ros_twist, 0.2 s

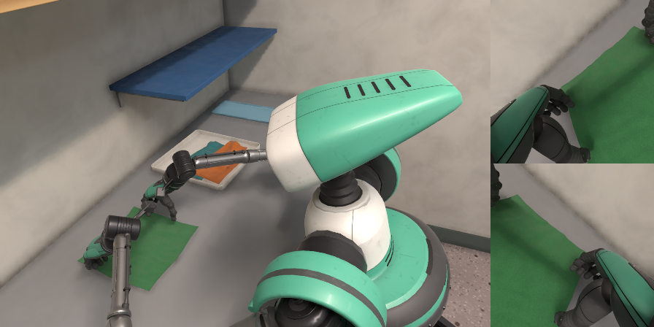R 624 -108 39, 0 1 -100, 100 5 0, 72, tips 15 4 124, 21 90 125, 4 90 125, -13 91 122, -27 89 109. L 628 100 39, 1 -1 -100, -100 8 -1, 71, tips 15 -4 125, 21 -90 126, 4 -90 125, -13 -91 122, -28 -92 108. Base. Camera 41 514 760, 35 -75 -56, -92 -39 -5

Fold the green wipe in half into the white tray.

right_twist: {linear: {x: 0.001, y: -0.003, z: -0.005}, angular: {x: -0.02, y: 0.01, z: -0.01}}
right_gripper: {position: 0.072}
right_thumb: {thumb_x: 0.000, thumb_y: 0.000, thumb_z: 0.000}
right_index: {index_x: 0.000, index_y: 0.000, index_z: 0.000}
right_middle: {middle_x: 0.000, middle_y: 0.000, middle_z: 0.000}
right_ring: {ring_x: 0.000, ring_y: 0.000, ring_z: 0.000}
right_little: {little_x: 0.000, little_y: 0.000, little_z: 0.000}
left_twist: {linear: {x: 0.003, y: -0.002, z: -0.009}, angular: {x: 0.00, y: 0.00, z: 0.00}}
left_gripper: {position: 0.071}
left_thumb: {thumb_x: 0.000, thumb_y: 0.000, thumb_z: 0.000}
left_index: {index_x: 0.000, index_y: 0.000, index_z: 0.000}
left_middle: {middle_x: 0.000, middle_y: 0.000, middle_z: 0.000}
left_ring: {ring_x: 0.000, ring_y: 0.000, ring_z: 0.000}
left_little: {little_x: 0.000, little_y: 0.000, little_z: 0.000}
cmd_vel: {linear: {x: 0.000, y: 0.000}, angular: {z: 0.00}}
